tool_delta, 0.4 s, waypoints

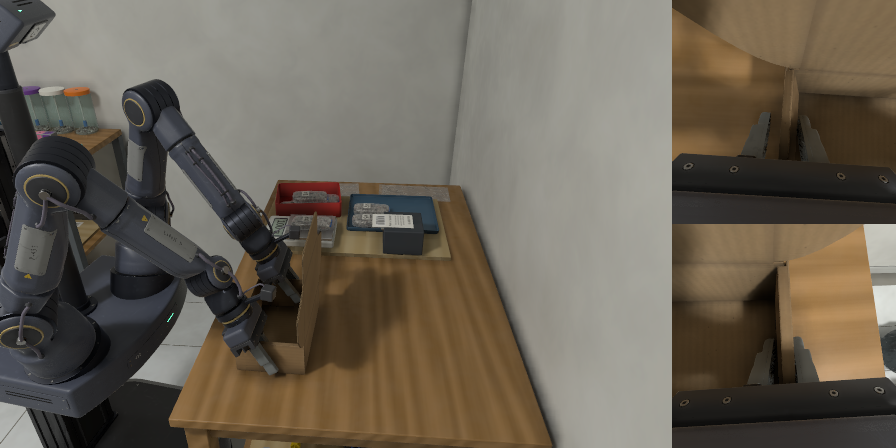R -129 718 719, 50 85 -15, -7 -13 -99, 19. L -92 701 935, 52 86 -1, -10 5 -99, 30. Base. Camera 741, 0 48 88, 100 0 0

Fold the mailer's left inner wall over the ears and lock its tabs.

R499500506499503500500 L497498504507500503484 B500500500
